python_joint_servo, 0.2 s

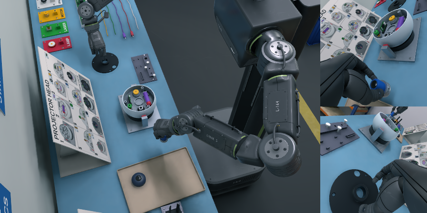R joints 77 43 -105 51 138 -68 -104, 553 -295 52, 0 0 -100, -9 100 0, 31, tips 12 9 104, 12 69 105, 5 36 62, -8 34 56, -18 33 50. L joints 86 71 -114 128 49 -37 35, 417 199 105, 0 1 -100, -77 64 0, 8, tips 13 -25 104, 13 -55 105, 5 -37 55, -8 -34 49, -18 -33 45. Torso joints 755. Base. Camera 598 774 1202, -15 -53 -83, -96 28 0
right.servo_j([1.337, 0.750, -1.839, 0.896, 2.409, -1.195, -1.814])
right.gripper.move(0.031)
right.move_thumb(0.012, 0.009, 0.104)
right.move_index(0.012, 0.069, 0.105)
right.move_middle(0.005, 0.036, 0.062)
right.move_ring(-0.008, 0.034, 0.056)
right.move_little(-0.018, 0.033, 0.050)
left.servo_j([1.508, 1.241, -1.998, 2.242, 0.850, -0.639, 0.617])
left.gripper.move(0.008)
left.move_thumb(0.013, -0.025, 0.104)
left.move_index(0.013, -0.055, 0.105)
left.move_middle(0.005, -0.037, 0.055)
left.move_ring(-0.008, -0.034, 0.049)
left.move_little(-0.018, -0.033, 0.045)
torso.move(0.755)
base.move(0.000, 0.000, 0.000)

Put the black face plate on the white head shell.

right.servo_j([1.337, 0.752, -1.839, 0.899, 2.409, -1.194, -1.814])
right.move_index(0.012, 0.068, 0.105)
left.servo_j([1.548, 1.036, -1.927, 2.254, 0.839, -0.782, 0.816])
left.gripper.move(0.000)
left.move_thumb(0.013, -0.035, 0.102)
left.move_index(0.014, -0.046, 0.103)
left.move_middle(0.005, -0.037, 0.054)
left.move_ring(-0.008, -0.034, 0.048)
left.move_little(-0.017, -0.033, 0.044)
